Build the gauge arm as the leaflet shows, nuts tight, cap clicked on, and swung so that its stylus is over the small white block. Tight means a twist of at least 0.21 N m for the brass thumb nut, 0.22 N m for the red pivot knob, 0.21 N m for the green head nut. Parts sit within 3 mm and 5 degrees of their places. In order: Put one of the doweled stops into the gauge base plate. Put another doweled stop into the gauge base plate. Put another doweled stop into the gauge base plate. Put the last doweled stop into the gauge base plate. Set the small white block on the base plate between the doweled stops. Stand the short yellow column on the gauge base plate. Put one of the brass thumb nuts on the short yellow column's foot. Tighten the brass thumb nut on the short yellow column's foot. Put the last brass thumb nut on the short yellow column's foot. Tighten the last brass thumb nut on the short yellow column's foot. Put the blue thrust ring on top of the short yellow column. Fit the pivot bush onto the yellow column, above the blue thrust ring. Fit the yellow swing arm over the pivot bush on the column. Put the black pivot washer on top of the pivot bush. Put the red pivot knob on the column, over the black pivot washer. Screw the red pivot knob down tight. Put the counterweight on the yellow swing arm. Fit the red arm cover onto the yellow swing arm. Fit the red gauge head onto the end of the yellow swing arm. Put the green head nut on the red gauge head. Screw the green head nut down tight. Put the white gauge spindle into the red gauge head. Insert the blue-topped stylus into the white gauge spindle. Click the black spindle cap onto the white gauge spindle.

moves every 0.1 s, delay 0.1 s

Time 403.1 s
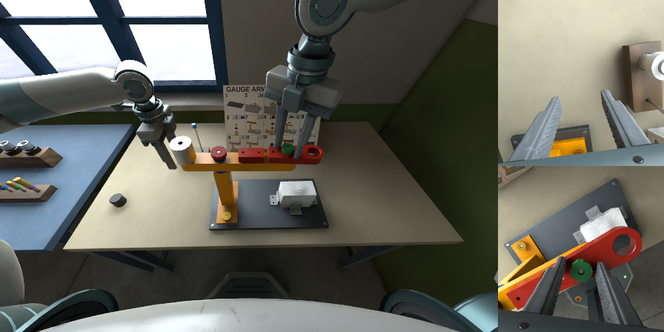C550 R527574325500600500580500440041e603477302 L439609348500600500499500600058e364543307 E500550

hold
hold
R500499499500492501497
R500499498500482501500
R501498498500464501500
R501498498500449500500e511522515
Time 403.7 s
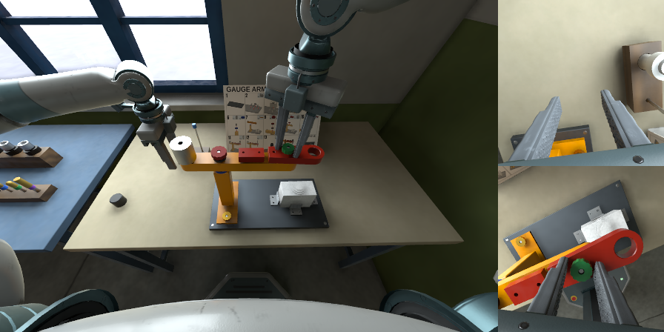C550 R527573325500600500586500449038e604478302 L439609348500600500499500600058e364543307 E500550

R501498499500437500500
R501499499500435500500
R501499499500445500500e509523517
R501500499500459500500
R500499499500476500500
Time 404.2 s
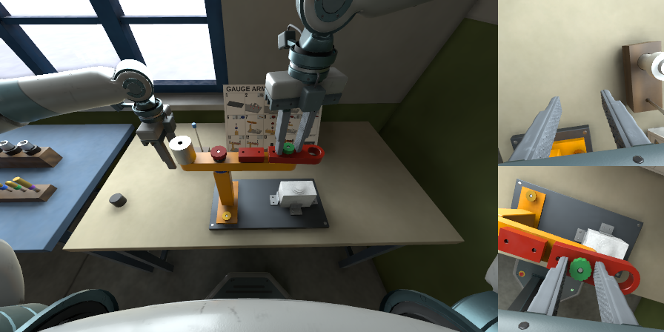C550 R527573325500600500595500530038e609488309 L439609348500600500499500600058e364543307 E500550

R500499499500488500500
hold
hold
R501500499
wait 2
R501499499500508500462
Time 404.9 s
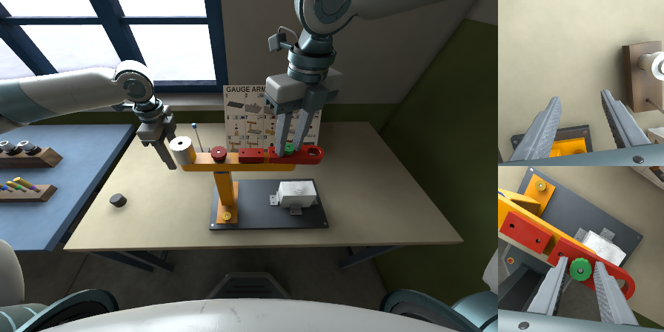C550 R527573325500600500592500540038e609489310 L439609348500600500499500600058e364543307 E500550

R501499498500518500500
R501499498501535500500
R501499498501551500500e493479485
R501499498500563500500
R501499499500496500500
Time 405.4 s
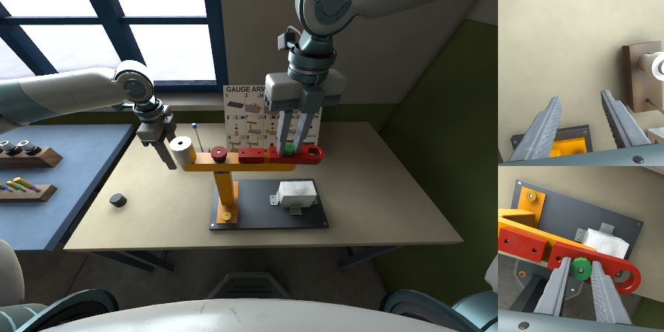C550 R527573325500600500599500511030e608486308 L439609348500600500499500600058e364543307 E500550

hold
hold
hold
hold
R501499499500502500500
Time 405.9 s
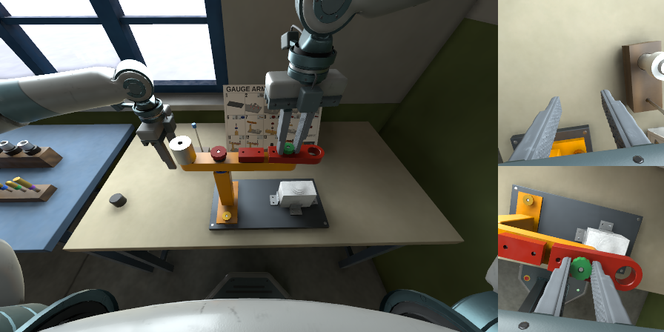C550 R527573324500600500599500513029e608487308 L439609348500600500499500600058e364543307 E500550

R501499499500508500500
R501499499500512500500
R501499499500514500500
hold
hold
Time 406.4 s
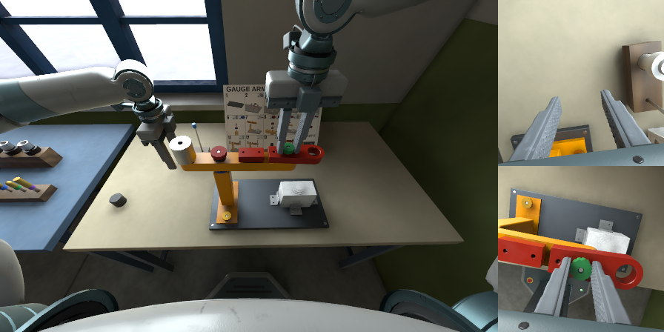C550 R527573325500600500600500503029e608485308 L439609348500600500499500600058e364543307 E500550

R501499499501503500500
hold
hold
hold
R501499499500501500514
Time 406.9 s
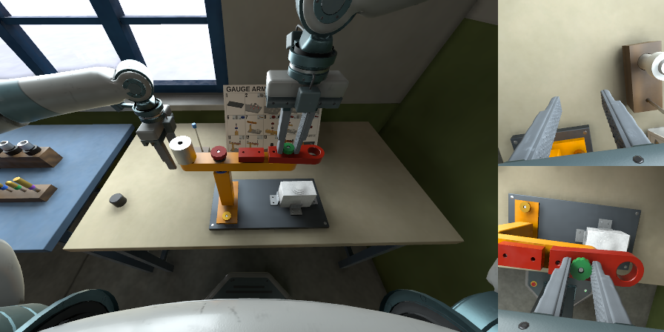C550 R527573325500600500600500500029e608485308 L439609348500600500499500600058e364543307 E500550

R501499499500501500512
hold
hold
hold
hold
R501500499500504500460
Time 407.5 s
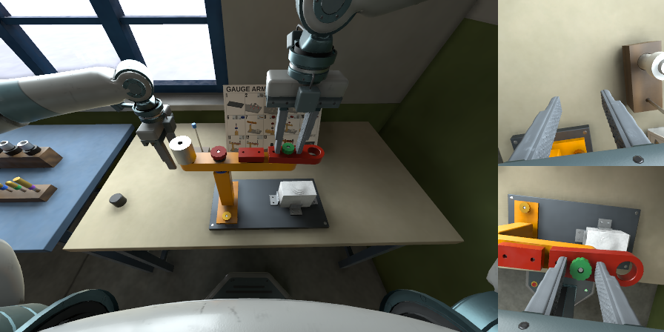C550 R527573325500600500600500499041e608485307 L439609348500600500499500600058e364543307 E500550

R501500499500509500500
R501500499500513500500e497494497
R501500499500514500500
hold
R501500499500506500500
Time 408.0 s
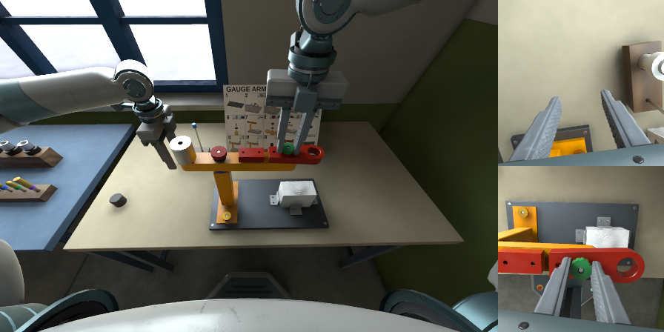C550 R527573325500600500599500487029e607483306 L439609348500600500499500600058e364543307 E500550

hold
hold
hold
R501499499500501500514
R501499499500501500512
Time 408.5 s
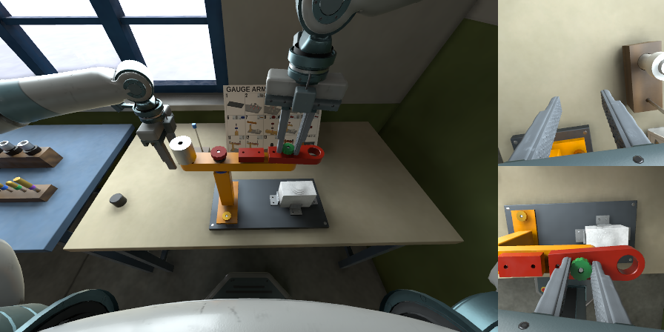C550 R527573325500600500599500484029e607483306 L439609348500600500499500600058e364543307 E500550

hold
hold
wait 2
R501500498500504500460
R501500499500509500500
R501500499500513500500
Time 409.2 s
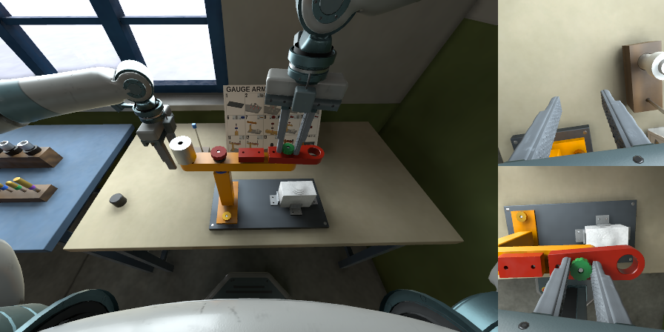C550 R527573325500600500598500482029e607482306 L439609348500600500499500600058e364543307 E500550

R501500499500514500500
hold
R501500499500506500500
hold
hold
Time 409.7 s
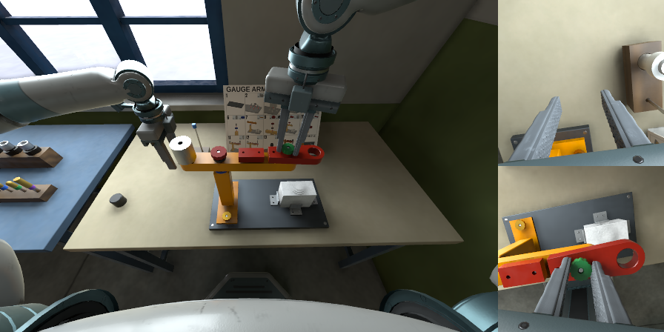C550 R527573325500600500595500469029e606481305 L439609348500600500499500600058e364543307 E500550

hold
R501499499501501500515
R501499499501501500512
hold
R501499498500500500500
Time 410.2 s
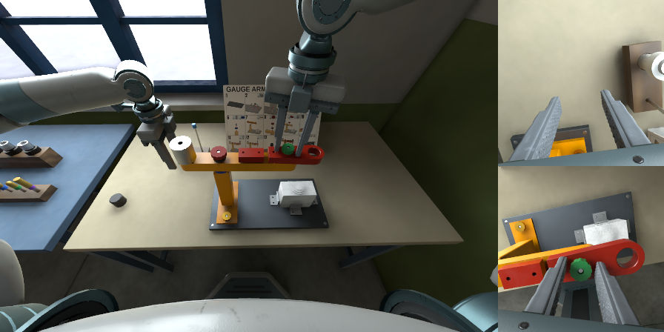C550 R527573325500600500595500468041e606481305 L439609348500600500499500600058e364543307 E500550

hold
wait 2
R500500499500495500497
R500500499500488500500
R500500499500475500507
R501499499500464500500e506515511
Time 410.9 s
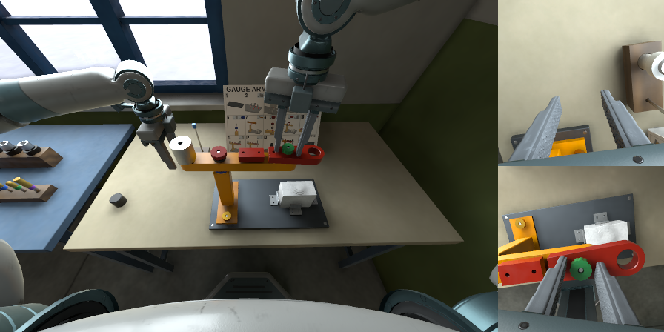C550 R527573325500600500597500475041e606482305 L439609348500600500499500600058e364543307 E500550

R501499499500456500500
R501499500500454500500
R500500499500461501500
R500500499500471501500
hold
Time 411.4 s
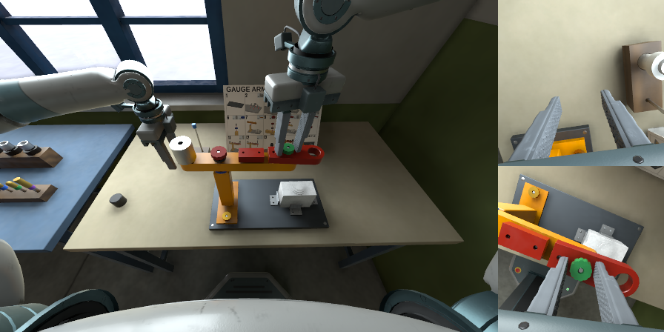C550 R527573325500600500594500533038e609489310 L439609348500600500499500600058e364543307 E500550

R501499499500492500500
hold
hold
hold
hold
R501500498500508500462
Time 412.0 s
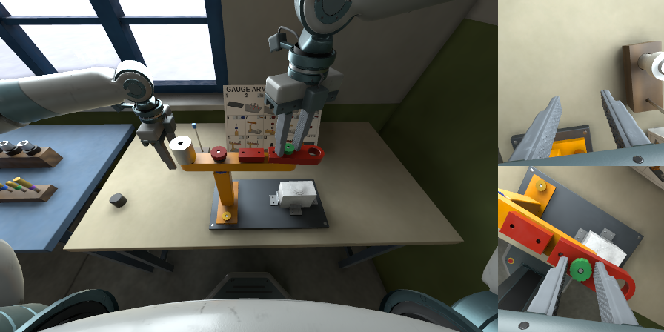C550 R527573325500600500592500540038e610490311 L439609348500600500499500600058e364543307 E500550

R501500498500518500500e497491495
R501499498500536500500
R501499498500551500500
R501499499500563500500
R501499499500498500500e500502502
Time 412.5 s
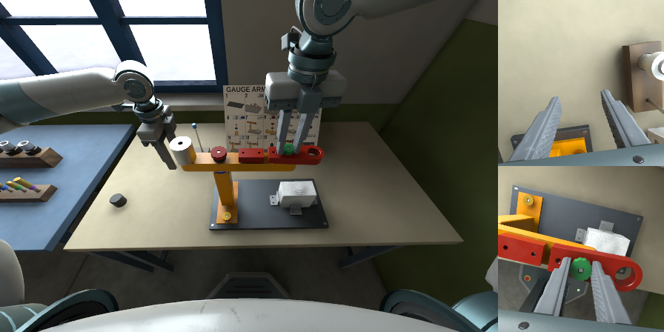C550 R527573324500600500600500502030e608486308 L439609348500600500499500600058e364543307 E500550

hold
hold
hold
hold
R501499499500502500500
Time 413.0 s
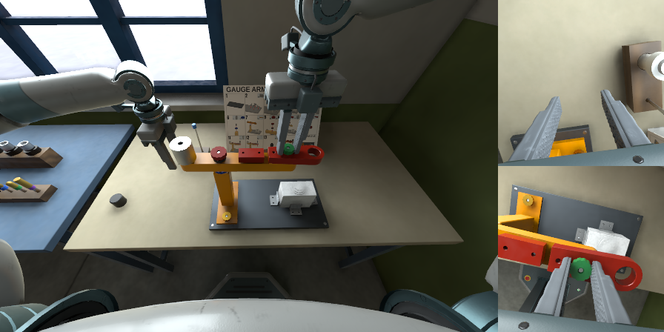C550 R527573324500600499599500511029e608486308 L439609348500600500499500600058e364543307 E500550

R501499499500508500500
R501500499500512500500
R501500499500514500500
hold
R501499499501507500500
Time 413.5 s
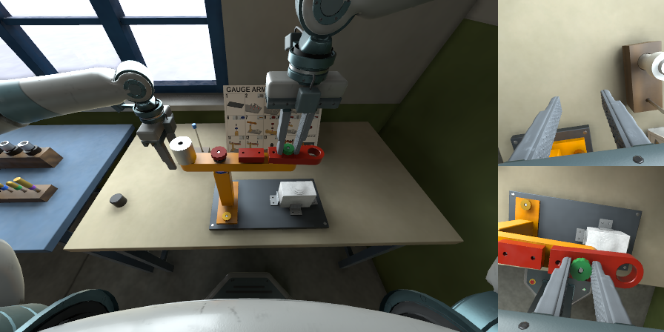C550 R527573325500600499600500499029e608485308 L439609348500600500499500600058e364543307 E500550

hold
hold
R501499499500501500500
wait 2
R501499499500501500514
R501499499500501500512
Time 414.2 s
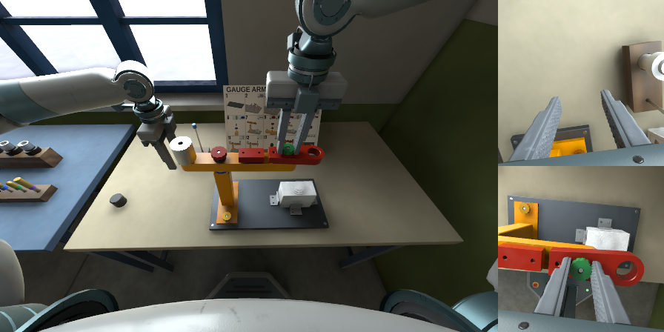C550 R527573325500600500600500497029e608485307 L439609348500600500499500600058e364543307 E500550

hold
hold
hold
hold
R500500498500504500460
R500500498500508500500
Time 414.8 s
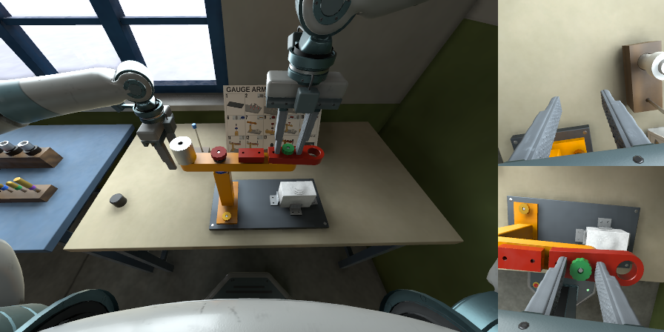C550 R527573325500600500600500496030e608485307 L439609348500600500499500600058e364543307 E500550

R501500498500512500500
R501500499500513500500
R501500499500511500500
hold
hold
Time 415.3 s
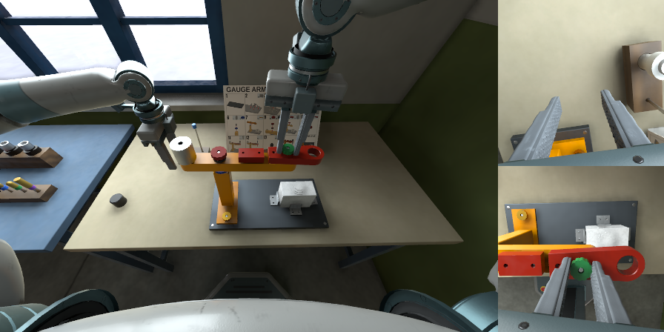C550 R527573324500600500599500483029e607483306 L439609348500600500499500600058e364543307 E500550

hold
hold
R501500499500501501514
R501500499500501501512
hold
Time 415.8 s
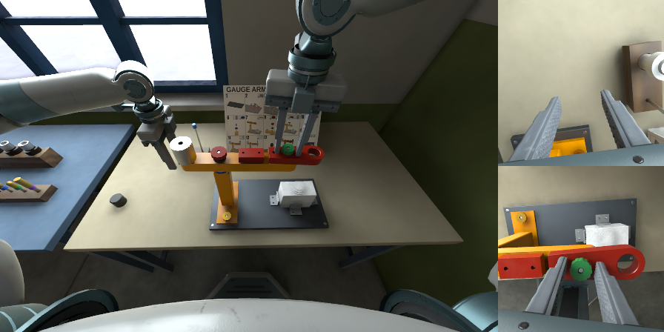C550 R527574324500600500598500481043e607483306 L439609348500600500499500600058e364543307 E500550

R500499499500500500500
hold
hold
hold
R501499499
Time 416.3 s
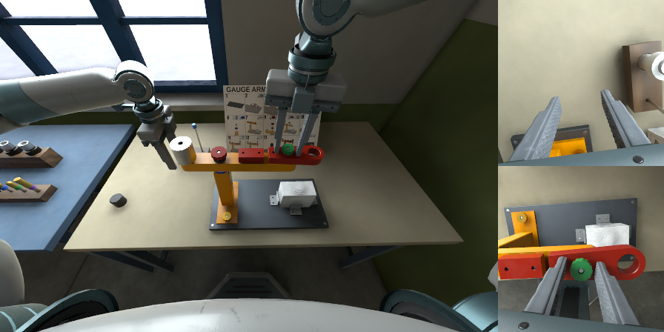C550 R527573325499600499598500481041e607483306 L439609348500600500499500600058e364543307 E500550

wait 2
R501499499500504500460
R501499499500509500500
R501499499500512500500
R501499499501513500500
R501499499501510500500
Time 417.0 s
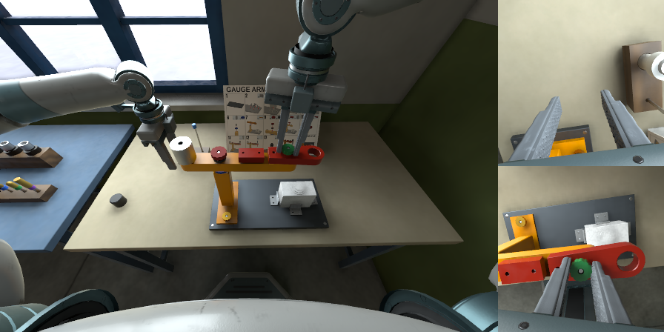C550 R527573325499600499596500473029e607483306 L439609348500600500499500600058e364543307 E500550

hold
R500499498500503500500
hold
hold
R500500499500501500515
R500500499500501500512
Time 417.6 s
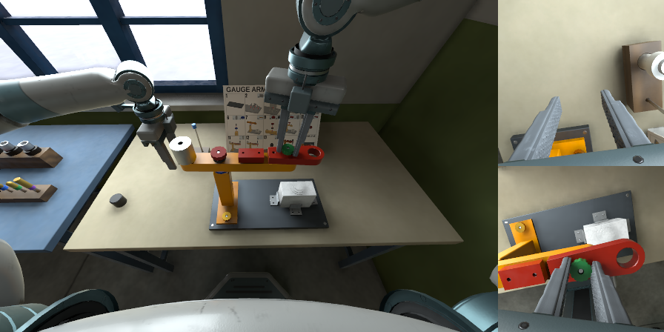C550 R527573324500600500594500466029e606481305 L439609348500600500499500600058e364543307 E500550

hold
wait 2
R501499499
hold
hold
R501499498500495500497
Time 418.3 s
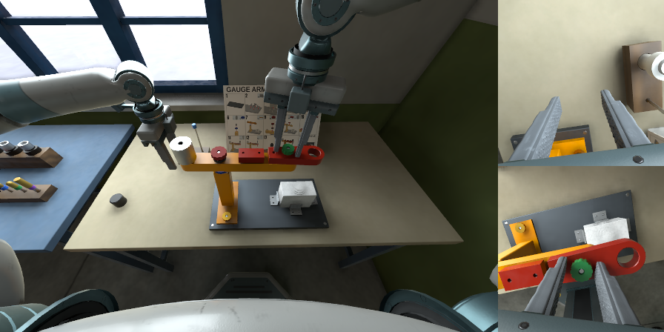C550 R527573325500600500594500466041e606481305 L439609348500600500499500600058e364543307 E500550

R501499498500488500500
R502499498500474500500e505510507
R502499499500462500500
R502498499500454500500
R502499499500452500500
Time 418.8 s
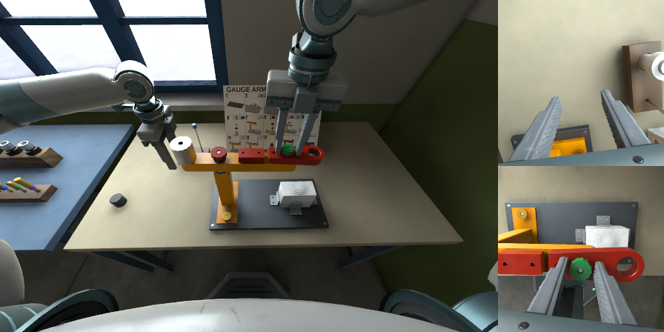C550 R527573324500600500600500494038e608484307 L439609348500600500499500600058e364543307 E500550

R501499499500460500500
R501500499500471500500
R500499499500483500500
hold
hold
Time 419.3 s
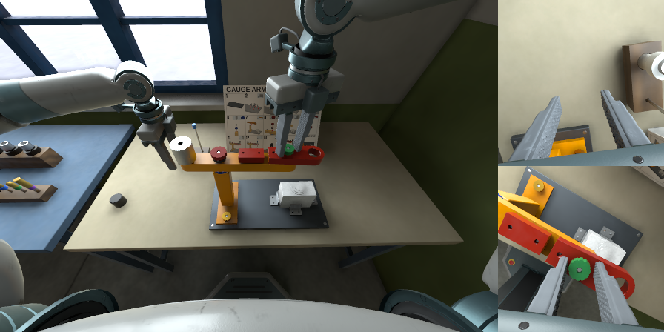C550 R527573324500600500592500539038e610490311 L439609348500600500499500600058e364543307 E500550

hold
hold
R501500499500508500462e499496497
R501500498500518500500
R502500499501535500500
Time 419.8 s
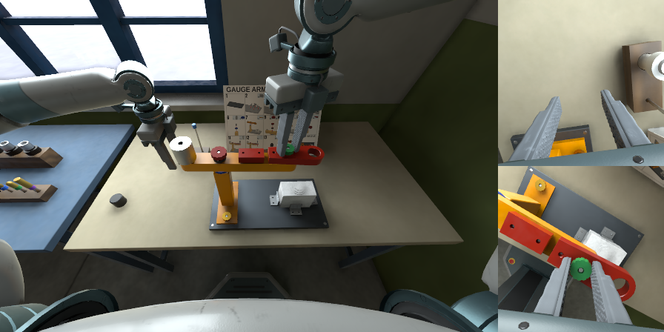C550 R527573324500600499593500537030e610490311 L439609348500600500499500600058e364543307 E500550

R502500499501549500500
R502500499501549500500e493480487
R501499499500498500500
hold
hold
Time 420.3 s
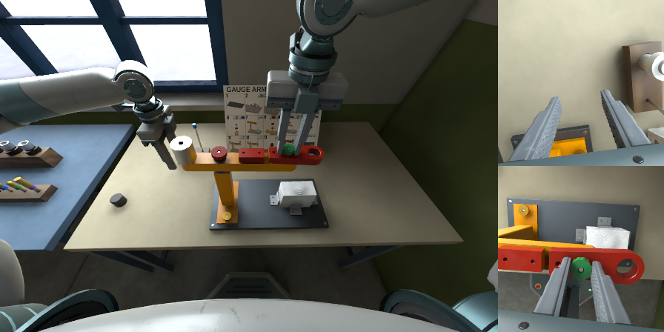C550 R527573324500600500600500499030e608484307 L439609348500600500499500600058e364543308 E500550

hold
hold
R501499499500503500500
R501499499500508500500
R501499499500512500500
